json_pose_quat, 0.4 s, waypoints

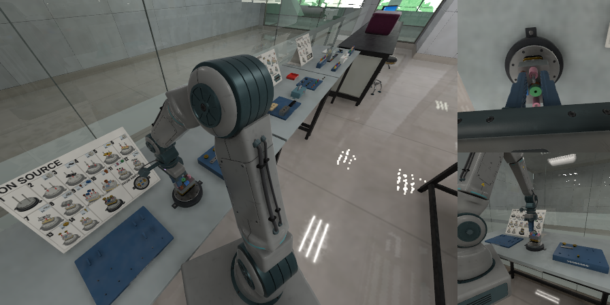R 442 172 135, 1 0 -100, 87 50 1, 19. Base. Camera -1 120 698, 65 -26 -71, -37 -93 0
{"arm": {"position": [0.442, 0.172, 0.135], "rotation": [0.005, 0.500, 0.866, 0.004], "gripper": 0.019}, "base": [0.000, 0.000, 0.000]}

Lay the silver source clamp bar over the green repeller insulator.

{"arm": {"position": [0.474, 0.124, 0.173], "rotation": [0.006, 0.496, 0.868, 0.004], "gripper": 0.036}}
